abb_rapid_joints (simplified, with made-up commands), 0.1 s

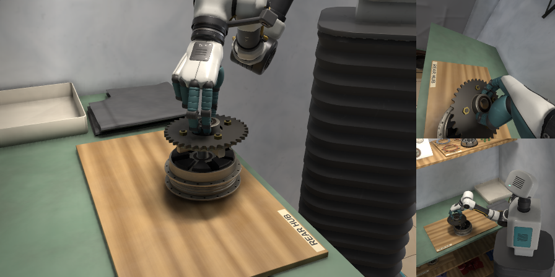R joints 15 22 113 20 -89 9, 491 -322 164, 0 0 -100, 100 -1 0, 41, tips 15 18 124, 24 74 125, 6 75 125, -10 42 56, -22 42 51. Torso joints 448. Base. Camera 1164 -125 471, -86 -25 -44, -28 96 0
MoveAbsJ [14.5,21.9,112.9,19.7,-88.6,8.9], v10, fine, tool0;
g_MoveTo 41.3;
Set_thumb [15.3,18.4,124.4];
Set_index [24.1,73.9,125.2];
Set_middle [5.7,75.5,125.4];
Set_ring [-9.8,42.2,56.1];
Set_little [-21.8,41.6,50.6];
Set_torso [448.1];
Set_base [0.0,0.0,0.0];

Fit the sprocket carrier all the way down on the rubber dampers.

MoveAbsJ [8.4,26.4,117.8,20.1,-87.2,16.0], v300, fine, tool0;
g_MoveTo 26.7;
Set_thumb [17.3,50.6,114.4];
Set_index [22.0,57.0,121.2];
Set_middle [5.3,58.5,119.9];
Set_ring [-9.9,41.7,56.7];
Set_little [-21.0,40.9,51.2];
Set_base [0.1,0.0,0.0];
